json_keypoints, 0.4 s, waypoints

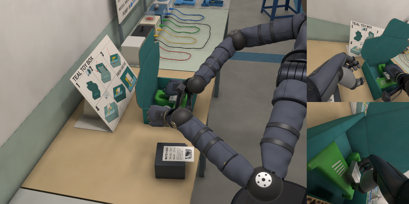R 581 18 60, 20 -64 -74, 96 26 4, 44, tips 15 18 124, 21 78 125, 4 75 125, -12 70 122, -28 73 109. L 501 284 183, 20 -76 -61, -97 -26 0, 30, tips 15 -25 124, 21 -69 125, 4 -70 125, -13 -70 122, -27 -72 109. Base. Camera 0 1152 966, 43 -68 -59, -87 -49 -6
{"right": {"points": [556.8, 94.6, 149.3, 550.6, 9.6, 59.1, 612.0, 26.3, 61.6], "thumb": [15.2, 18.1, 124.0], "index": [20.8, 78.1, 125.2], "middle": [4.2, 75.3, 124.6], "ring": [-12.4, 70.3, 121.7], "little": [-27.7, 73.1, 109.2]}, "left": {"points": [476.7, 375.6, 256.3, 477.2, 277.5, 182.9, 525.4, 290.5, 182.8], "thumb": [15.0, -24.6, 124.5], "index": [20.9, -69.4, 125.3], "middle": [4.1, -69.6, 125.1], "ring": [-12.7, -69.9, 122.0], "little": [-27.1, -71.5, 109.2]}, "base": [0.0, 0.0, 0.000]}

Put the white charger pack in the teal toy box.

{"right": {"points": [557.4, 94.2, 148.1, 558.1, 11.3, 58.1, 605.2, 24.1, 59.9], "thumb": [15.3, 21.1, 124.0], "index": [20.8, 76.0, 125.2], "middle": [4.4, 74.3, 124.7], "little": [-27.6, 73.8, 109.2]}, "left": {"points": [487.6, 375.2, 265.2, 488.6, 277.4, 191.6, 535.4, 289.9, 191.4], "thumb": [15.0, -25.6, 124.5], "index": [20.9, -68.6, 125.7], "middle": [4.1, -68.6, 125.1], "ring": [-12.7, -68.9, 122.0], "little": [-27.1, -71.4, 109.1]}, "base": [0.2, 0.0, 0.000]}
